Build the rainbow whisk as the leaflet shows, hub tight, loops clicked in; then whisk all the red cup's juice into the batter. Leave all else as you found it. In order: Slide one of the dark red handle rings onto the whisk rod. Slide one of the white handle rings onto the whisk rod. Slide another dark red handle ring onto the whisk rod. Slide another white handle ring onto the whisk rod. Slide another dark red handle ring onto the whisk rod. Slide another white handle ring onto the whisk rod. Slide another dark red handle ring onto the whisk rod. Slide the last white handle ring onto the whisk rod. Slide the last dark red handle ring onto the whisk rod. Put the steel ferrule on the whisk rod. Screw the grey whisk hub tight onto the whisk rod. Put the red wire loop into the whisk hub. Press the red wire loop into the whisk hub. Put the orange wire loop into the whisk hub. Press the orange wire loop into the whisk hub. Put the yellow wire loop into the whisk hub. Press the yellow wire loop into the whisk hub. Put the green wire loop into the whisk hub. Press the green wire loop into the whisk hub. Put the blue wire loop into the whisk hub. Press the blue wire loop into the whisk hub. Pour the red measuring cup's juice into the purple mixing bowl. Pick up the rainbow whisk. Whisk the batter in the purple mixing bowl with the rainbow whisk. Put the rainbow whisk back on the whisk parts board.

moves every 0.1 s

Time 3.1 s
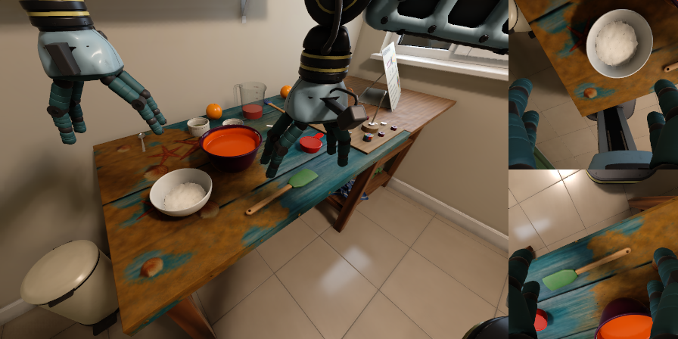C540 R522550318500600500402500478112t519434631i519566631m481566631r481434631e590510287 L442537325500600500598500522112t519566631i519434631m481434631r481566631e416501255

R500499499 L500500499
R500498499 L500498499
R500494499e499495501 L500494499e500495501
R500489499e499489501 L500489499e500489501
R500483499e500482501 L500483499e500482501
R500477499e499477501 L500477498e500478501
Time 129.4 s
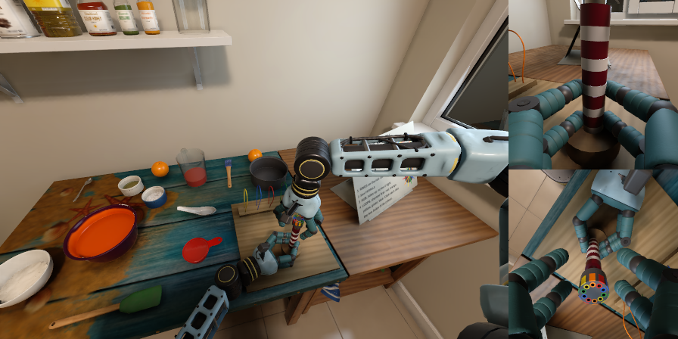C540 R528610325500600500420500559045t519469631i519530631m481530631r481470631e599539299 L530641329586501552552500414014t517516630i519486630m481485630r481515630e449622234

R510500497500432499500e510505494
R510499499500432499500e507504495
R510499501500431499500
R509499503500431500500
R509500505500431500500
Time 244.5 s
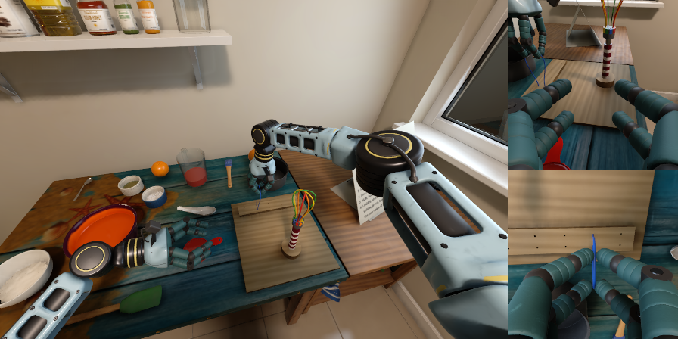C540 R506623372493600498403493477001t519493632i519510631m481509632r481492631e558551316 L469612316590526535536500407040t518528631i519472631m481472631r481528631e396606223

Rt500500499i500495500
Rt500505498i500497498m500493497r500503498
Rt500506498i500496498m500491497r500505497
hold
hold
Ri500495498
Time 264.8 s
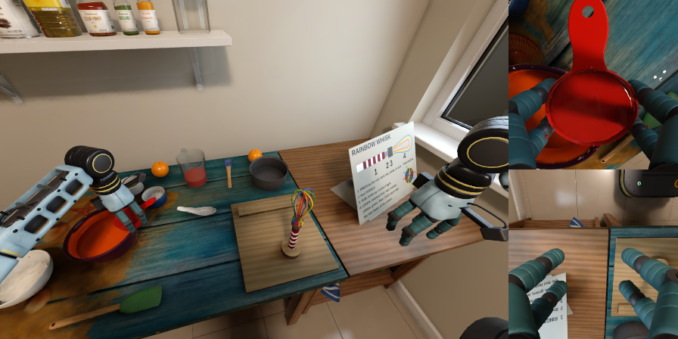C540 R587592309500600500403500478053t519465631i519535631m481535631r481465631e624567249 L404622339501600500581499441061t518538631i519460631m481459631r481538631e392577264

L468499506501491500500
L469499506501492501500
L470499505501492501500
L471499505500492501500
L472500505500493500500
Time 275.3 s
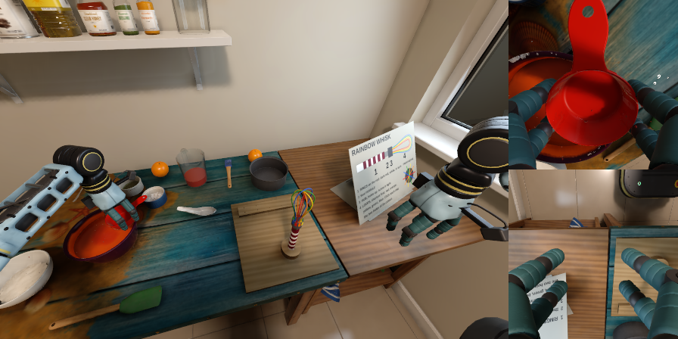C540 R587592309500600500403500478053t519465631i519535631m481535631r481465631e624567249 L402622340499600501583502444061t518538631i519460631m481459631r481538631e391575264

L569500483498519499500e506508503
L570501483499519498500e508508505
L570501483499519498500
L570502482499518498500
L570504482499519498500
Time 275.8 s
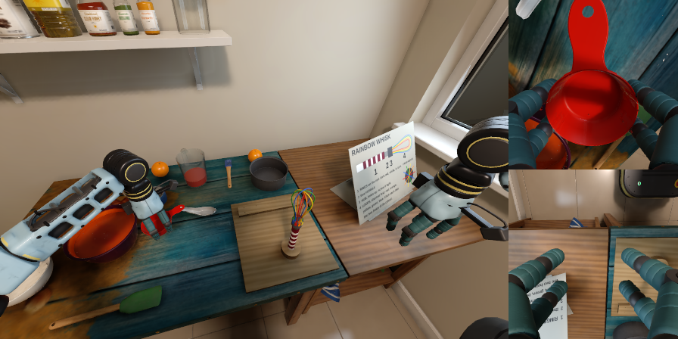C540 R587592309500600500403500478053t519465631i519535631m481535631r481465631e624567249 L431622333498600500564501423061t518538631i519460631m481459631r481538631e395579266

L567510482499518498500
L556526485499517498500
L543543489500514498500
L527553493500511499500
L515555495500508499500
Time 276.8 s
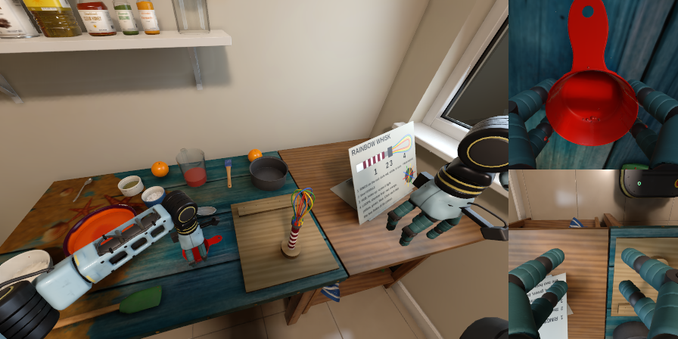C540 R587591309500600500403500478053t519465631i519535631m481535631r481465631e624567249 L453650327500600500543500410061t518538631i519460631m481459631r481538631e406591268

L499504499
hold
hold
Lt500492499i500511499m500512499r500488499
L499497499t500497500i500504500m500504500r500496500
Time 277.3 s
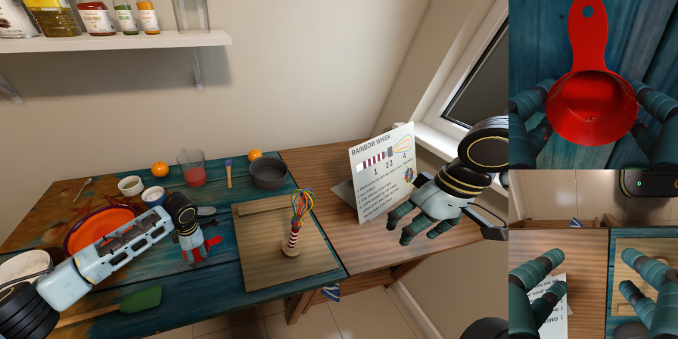C540 R587591309500600500403500478053t519465631i519535631m481535631r481465631e624567249 L453651327500600500543500410062t519538631i519460631m481459631r481538631e406591268

L499489499t500501500i500499500m500499500r500501500
L499480499500501500500t500503500i500497500m500497500r500503500
L500471499500501499500t500505500i500495500m500496500r500505500
L501465499501502498500t500511500i500490500m500490500r500511500
L503455499504504492500m500492500
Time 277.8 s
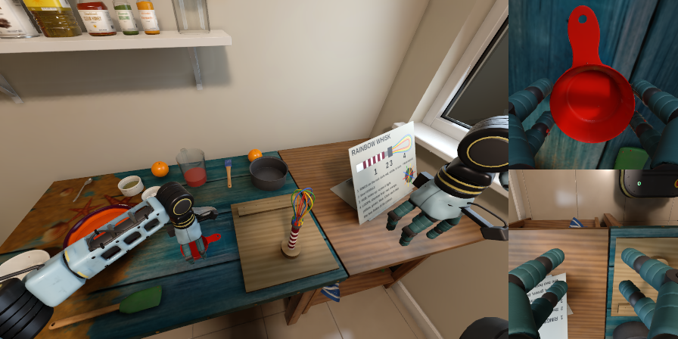C540 R587591309500600500403500477053t519465631i519535631m481535631r481465631e624567249 L454640327502600501541500409078t519547631i519452631m481451631r481546631e404589268

L506446498506507485500t500505500i500495500m500497500r500506500
L512441497509509477500i500501500m500501500r500501500
L520443496510509472500i500502500
L533457495511508467500e486505481
L544472495512507464500
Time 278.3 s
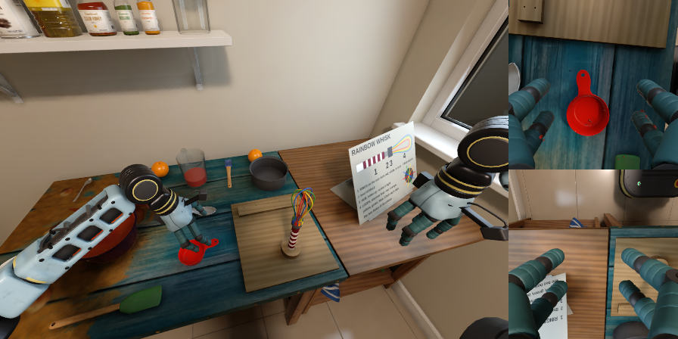C540 R587591309500600500403500477053t519465631i519535631m481535631r481465631e624567249 L464617327540591512529500404082t519549631i519451631m481450631r481549631e396586263

L552487494512505462500
L556496494511504461500
L558501493510503461500
L558503493510503460500
L554508494510502460500
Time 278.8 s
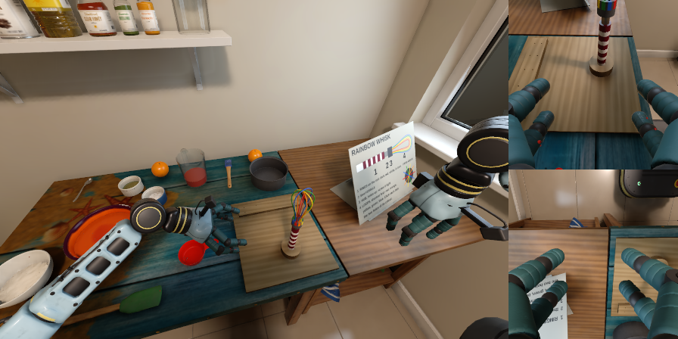C540 R587592309500600500403500478053t519465631i519535631m481535631r481465631e624567249 L490615324583551520523500403082t519549631i519451631m481451631r481549631e400600252

L548516495510501461500
L540529498509500462500
L535538500509499465500
L536536503506498475500
L539527505504498486500
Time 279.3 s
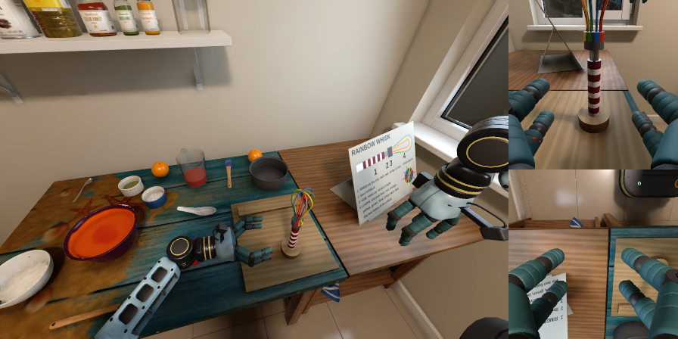C540 R587592309500600500403500478053t519465631i519535631m481535631r481465631e624567250 L508627325597503522522501402082t519549631i519451631m481451631r481549631e422617242

L537516506
L530510506
L518505503500500500500
hold
hold
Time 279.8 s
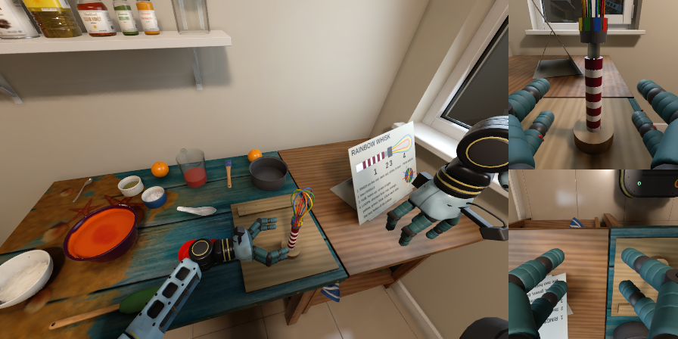C540 R586592309500600500403500478053t519465631i519535631m481535631r481465631e624567250 L518630327597500523523501403082t519549631i519451631m481451631r481549631e433619245

hold
L506500501t500493500i500506500m500507500r500494500
L514500503t500487500i500512500m500513500r500488500
L520499504499500500500t500487500i500512500m500512500r500488500
L522499504t500487500i500512500m500512500r500488500
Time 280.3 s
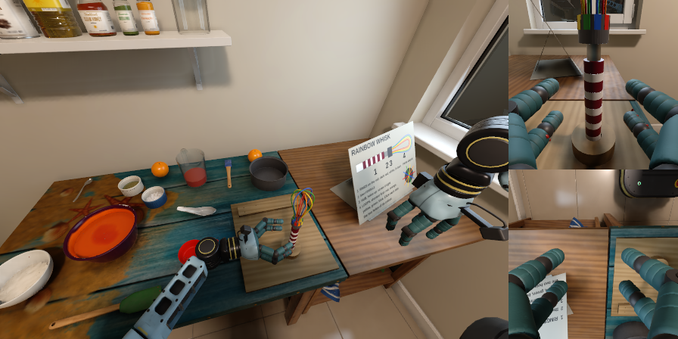C540 R586592309500600500403500478053t519465631i519535631m481535631r481465631e624567250 L523630328597500522522500403059t519537631i519461631m481462631r481539631e436618247

L521499504t500488500i500512500m500512500r500488500
L519500503t500493500i500512500m500512500r500488500
L512499502t500495500i500505500m500505500r500495500
Lt500497500i500505500m500505500r500495500
L500499499500499500500t500489498i500516496m500516496r500484496
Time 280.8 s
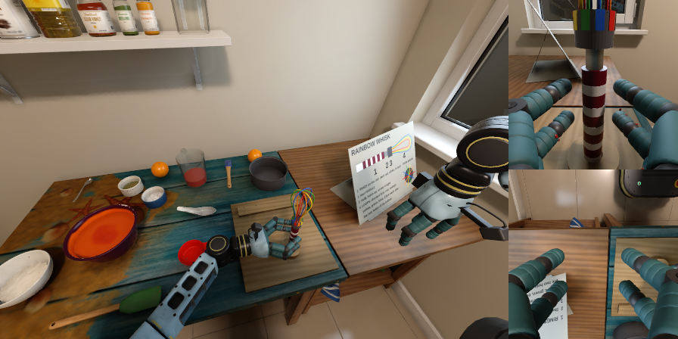C540 R586592309500600500403500478053t519465631i519535631m481535631r481465631e624567250 L529630329597500522522500403037t519526631i519473631m481473631r481527631e441617250

Lt500499500i500503500m500503500r500497500
hold
Lt500497501i500502501m500502501r500498501
Lt500496501m500503501r500496501
Lt500495500m500504500
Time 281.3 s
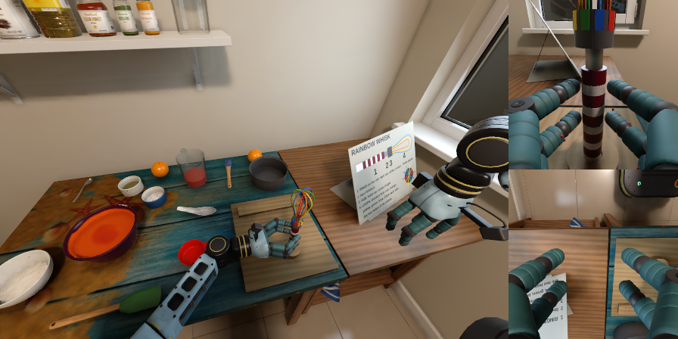C540 R586592309500600500403500478053t519465631i519535631m481535631r481465631e624567250 L529630329597500523523500403023t519520631i519481631m481480631r481520631e441617249

Lt500495500i500505500m500504500r500495500
Lt500494500i500505500m500505500r500494500
Lt500497500i500502500r500497500
Lt500498498i500505498m500504498r500495498
Lt500495497i500510496m500510496r500490496
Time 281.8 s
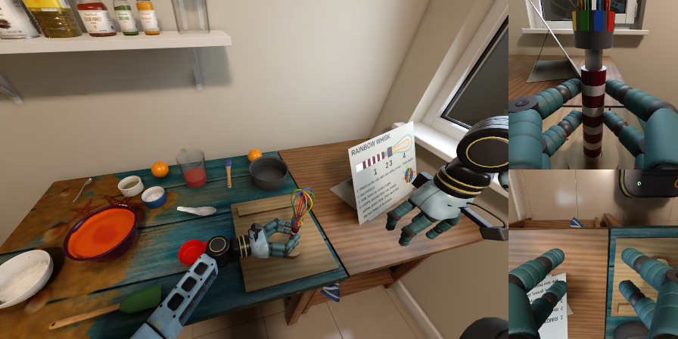C540 R586592309500600500403500478053t519465631i519535631m481535631r481465631e624567250 L529630329597500523523500403018t519517631i519483631m481482631r481517632e441617249

Lt500494498i500511496r500489496
Lt500494498i500509497r500490496
hold
hold
Lt500488495i500519492m500519492r500481491
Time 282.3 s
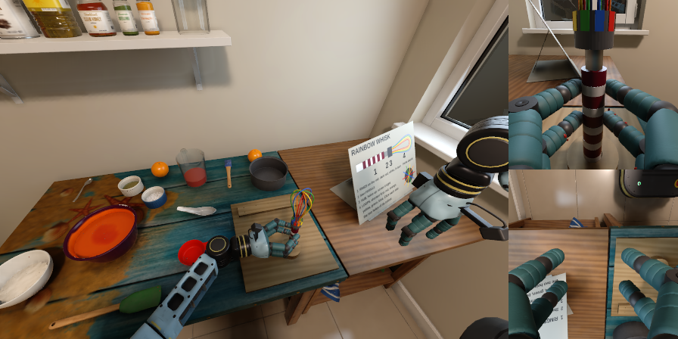C540 R586592309500600500403500478053t519465631i519535631m481535631r481465631e624567250 L529630329597500523523500403017t519517631i519483631m481483631r481517631e441617249

Lt500480490i500531483m500531483r500469482
Lt500475487i500537476m500537476r500463476
Li500537476
Lr500464477
hold
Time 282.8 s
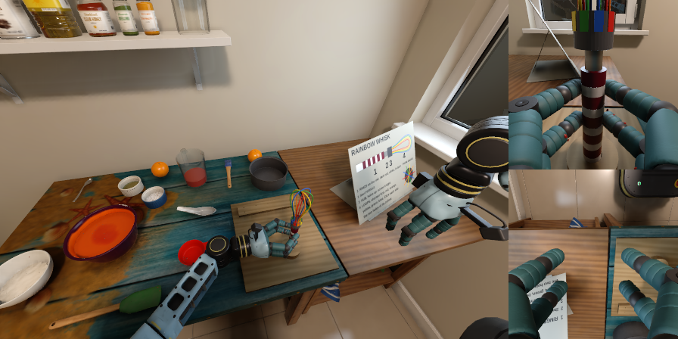C540 R586592309500600500403500478053t519465631i519535631m481535631r481465631e624567250 L529630329597500523523500403015t519515630i519484630m481484630r481515630e441617249

hold
hold
L500490499
L500480499
L499472499
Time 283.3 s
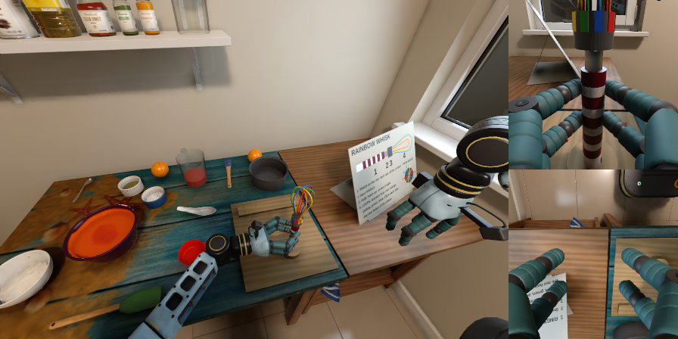C540 R586592309500600500403500478053t519465631i519535631m481535631r481465631e624567249 L529626329597500523523499403015t518515630i519484630m481484630r481515630e440617249

L499472499501501500500e488497506
L499480499
hold
hold
L500499499500500500500
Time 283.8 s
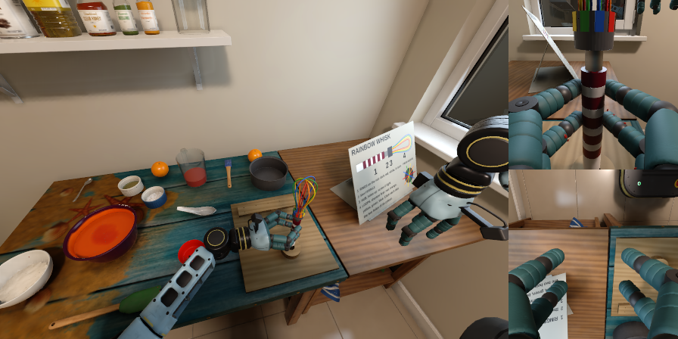C540 R586591309500600500403500478053t519465631i519535631m481535631r481465631e624567249 L529620329597500522522500403015t518515630i519484630m481484630r481515630e436616251

hold
hold
hold
L488494499506499502500
L476489499513497506500
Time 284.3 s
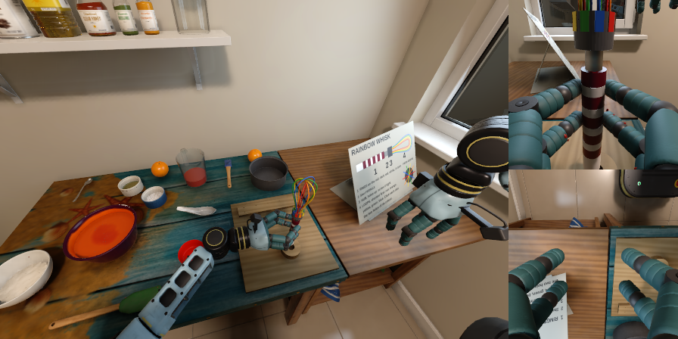C540 R586592309500600500403500478053t519465631i519535631m481535631r481465631e623567249 L527619329597501523523504403015t518515630i519484630m481484630r481514630e436617251

L459482500522495510500
L448477500528494512500
L440473500532494514500
L438472500534493515500t500477489m500532479r500468479
L437472500535493516500t500479489i500533478m500523485r500477484
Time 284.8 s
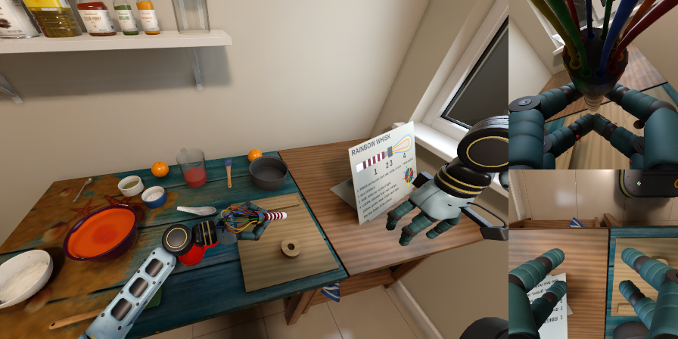C540 R586591309500600500403500477053t519465631i519535631m481535631r481465631e624567250 L504609330593508535527550418008t518513629i519488629m481496625r481503625e419616244

L437472500535493516500
L437472500536493516500
L436473500536493515500
L436473501535493516500t500479490i500532479r500477484
L436474501535493516500i500532480r500478485
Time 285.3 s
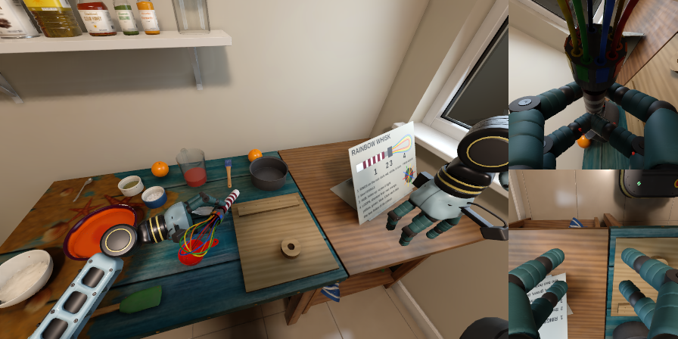C540 R587591309500600500403500477053t519465631i519535631m481535631r481465631e624567250 L475598331587507549516590459008t518513629i519489629m481495627r481501625e405612234

L435475501535493518500i500531480m500523484r500479486
L434477501534493519500t500480491i500530482m500523485r500482489
L434479501533493521500i500528483m500522486r500484490e485491485
L433481501532493523500t500482492i500526485m500521487r500486492e487491487
L433483501531493525500t500483493i500524487m500519488r500488494e489491490
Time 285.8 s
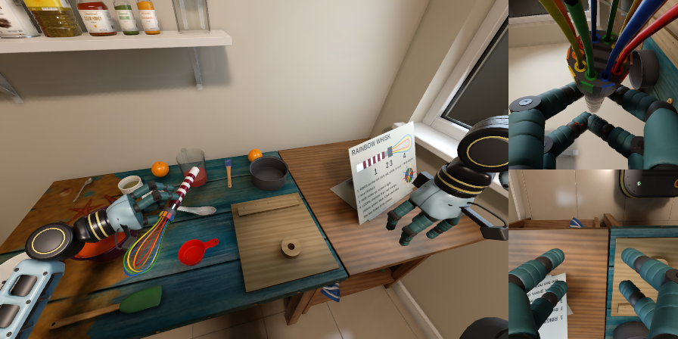C540 R587591309500600500403500478053t519465631i519535631m481535631r481465631e624567250 L446588332579506561486599509008t518514630i519489629m481493628r481500624e398608226

L432484501531493527500t500484494i500521489m500517490r500490496
L432486502530493528500t500485494i500520490m500515491r500492496
L431488502529492529500t500486495i500518492m500513492r500493497
L431489501528491530500t500488496i500515494m500510495r500496499
L431489501528491530500t500491497i500512496m500507497r500499501
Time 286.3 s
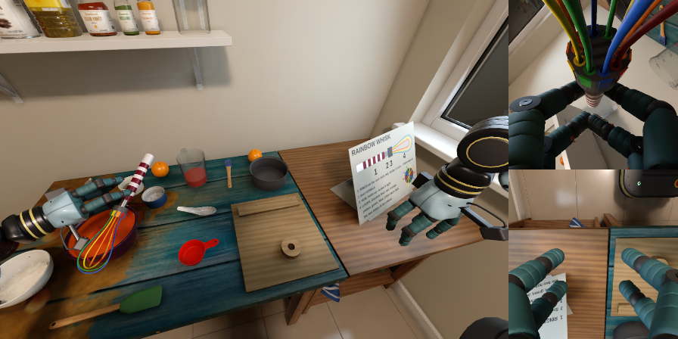C540 R587592309500600500403500477053t519465631i519535631m481535631r481465631e624567249 L416583334568508572444570545008t518513630i519489630m481492629r481501625e395605224

L431489501528491530500t500493498i500510497m500505498r500502502
L432490501529492530500t500498499i500502499m500502499r500505502e496496508
L433491501528492530500t500506503i500490504m500493503r500512505
L436492502526492528500t500506502m500493502
L447493501522493523500
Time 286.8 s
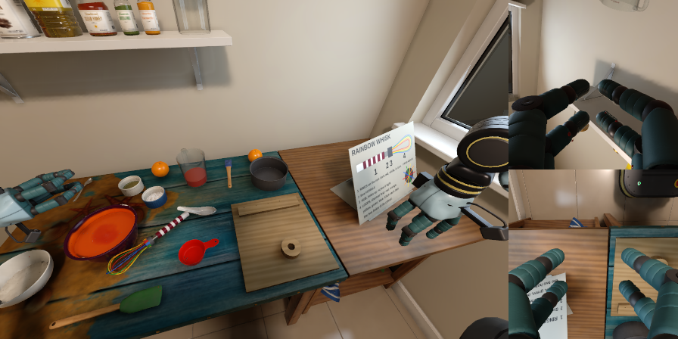C540 R587591309500600500403500478053t519465631i519535631m481535631r481465631e624567250 L389579335558504581420521556007t518512631i519489630m481489630r481511630e393603228

L460495501517494517500r500504501
L477498500510496510500
hold
hold
L500499499
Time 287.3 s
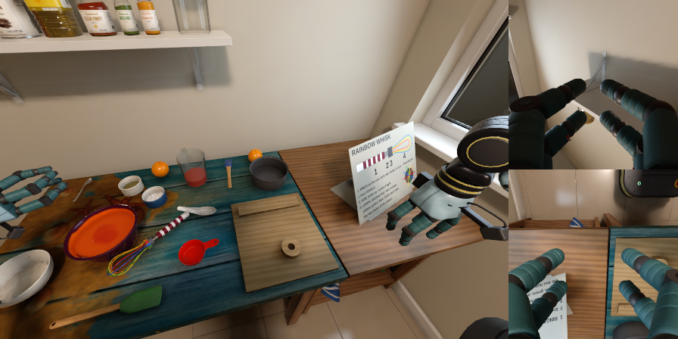C540 R587591309500600500403500478053t519465631i519535631m481535631r481465631e624567250 L379577335553500585415500553012t518514631i519486631m481486631r481515631e393603231

hold
hold
hold
L508506501494500504500t500506500i500494500m500494500r500506500
L516514503487501509500t500514500i500486500m500486500r500513500
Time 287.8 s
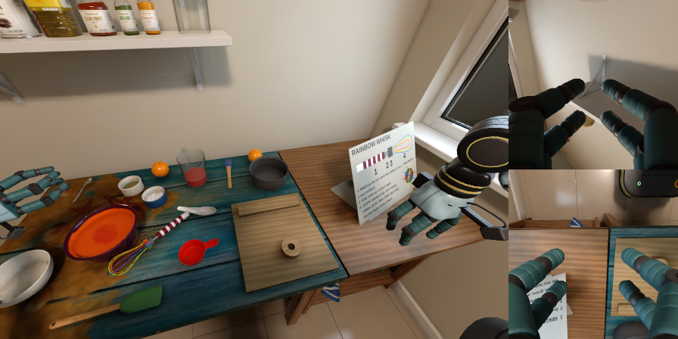C540 R587591309500600500403500478053t519465631i519535631m481535631r481465631e624567250 L380579336553505585415500553018t518518631i519483631m481483631r481517631e393602231

L528522506479501514500
L536528507473502518500
L541532509470502521500
L542534509468502522500
L542536510468502522500
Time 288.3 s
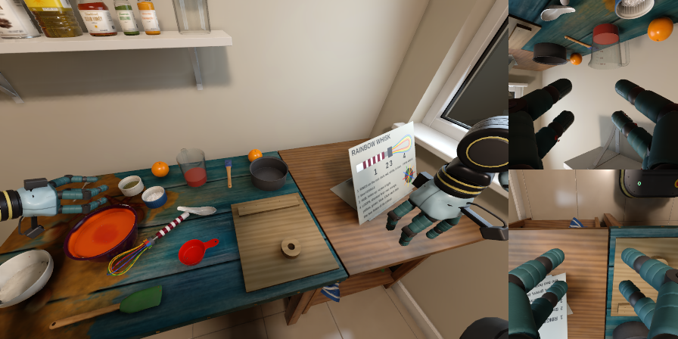C540 R587591309500600500403500478053t519465631i519535631m481535631r481465631e624567250 L397593340547553571417499556040t518528631i519472631m481472631r481528631e385594230

L542536510467501522500
L542536510467501522500
L542536511468502522500
L542537512468502522500
L541538512469502522500
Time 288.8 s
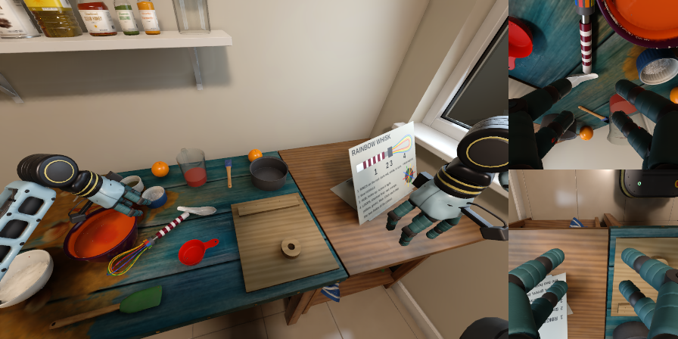C540 R587591309500600500403500478053t519465631i519535631m481535631r481465631e624567250 L415612344523592532419500559040t518528631i519472631m481472631r481528631e389587252

L533541511472501521500
L523544509476501518500
L510546507481501514500
L501545505486501511500
L497540504490500508500
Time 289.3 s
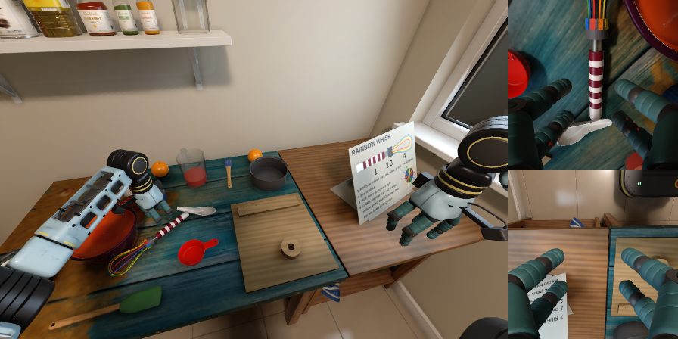C540 R587591309500600500403500478053t519465631i519535631m481535631r481465631e624567249 L421631348500600500420500560040t518528631i519472631m481472631r481528631e405584272

L496532503493500506500
L497520501
hold
L499502499
hold
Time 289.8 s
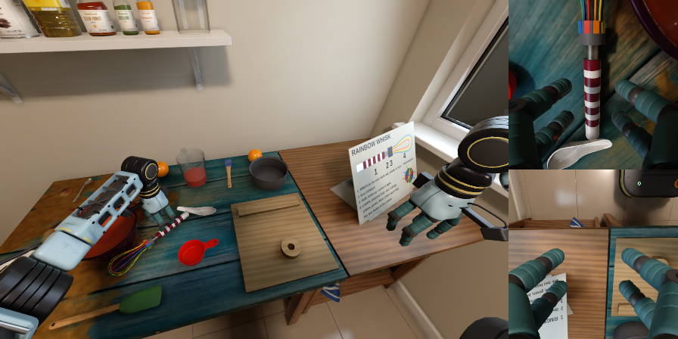C540 R587591309500600500403500478053t519465631i519535631m481535631r481465631e624567249 L420638348496600495420500560040t518528631i519472631m481472631r481528631e410584275

hold
R499499499 L500508499t500499500i500501500r500499500
L500516499t500490497i500517495m500516496r500483495
L500523498t500497500i500503500m500503500r500497500
L500524498500499500500t500485496i500523492m500522493r500477492
